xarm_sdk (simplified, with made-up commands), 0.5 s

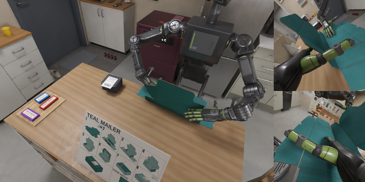R 376 -173 828, -14 18 -97, 26 96 14, 96, tips 123 19 41, 27 143 97, 1 154 101, -20 145 97, -39 123 85. L 536 170 947, 0 -9 -100, -10 99 -9, 96, tips 123 -19 41, 35 -145 94, 4 -153 102, -18 -145 98, -38 -123 85. Base. Camera 1169 68 1702, -62 -32 -71, -48 87 3
right.set_servo_cartesian([376.3, -172.6, 828.4, 171.9, -10.3, 166.5])
right.set_gripper_position(850)
right.move_thumb(123.2, 19.0, 41.2)
right.move_index(26.6, 143.1, 96.8)
right.move_middle(1.2, 153.6, 101.1)
right.move_ring(-20.3, 145.2, 97.0)
right.move_little(-38.7, 123.0, 85.5)
left.set_servo_cartesian([536.2, 170.5, 947.4, -174.6, -0.6, -174.5])
left.set_gripper_position(850)
left.move_thumb(123.3, -18.9, 41.1)
left.move_index(35.1, -145.5, 93.8)
left.move_middle(4.1, -153.4, 102.0)
left.move_ring(-17.5, -144.9, 97.7)
left.move_little(-38.5, -123.2, 84.8)
base.move(0.0, 0.0, 0.0)

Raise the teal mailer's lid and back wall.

right.set_servo_cartesian([372.4, -177.4, 816.7, 176.1, -12.0, 165.5])
right.move_index(26.8, 143.4, 97.4)
right.move_middle(9.7, 150.9, 104.6)
right.move_ring(-16.0, 132.7, 109.3)
right.move_little(-39.2, 124.8, 82.2)
left.set_servo_cartesian([436.8, 158.2, 978.4, -180.2, -0.6, -179.2])
left.move_thumb(123.8, -18.9, 41.2)
left.move_index(19.1, -152.1, 83.8)
left.move_middle(4.3, -152.9, 102.3)
left.move_ring(-18.1, -144.2, 97.6)
left.move_little(-38.0, -124.1, 84.8)
base.move(0.0, 0.1, 0.0)
